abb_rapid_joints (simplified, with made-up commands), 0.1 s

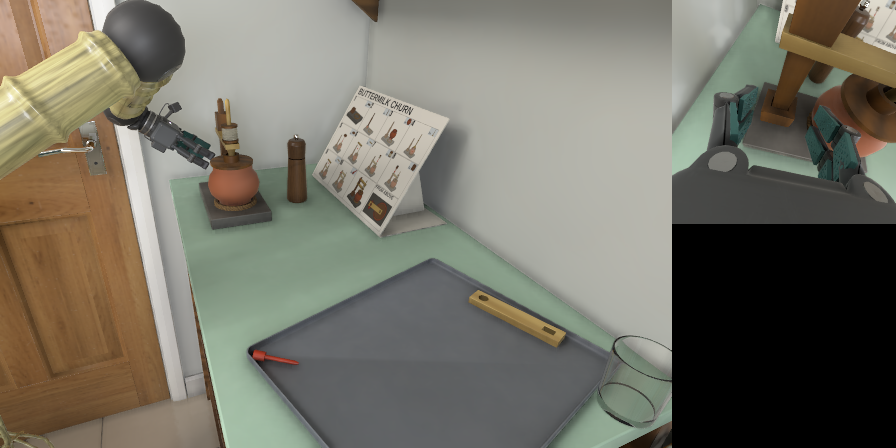R joints 120 9 64 104 65 85 118, 793 94 130, 74 -30 -60, -37 -93 0, 74. Torso joints 638. Base. Camera 235 -981 521, 63 62 -46, 71 -70 3
MoveAbsJ [120.0,9.1,63.8,104.0,65.3,85.2,118.2], v10, fine, tool0;
g_MoveTo 74.1;
Set_torso [638.1];
Set_base [0.0,0.0,0.0];

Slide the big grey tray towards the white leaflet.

MoveAbsJ [123.3,12.0,66.5,107.3,69.8,86.4,115.6], v300, fine, tool0;
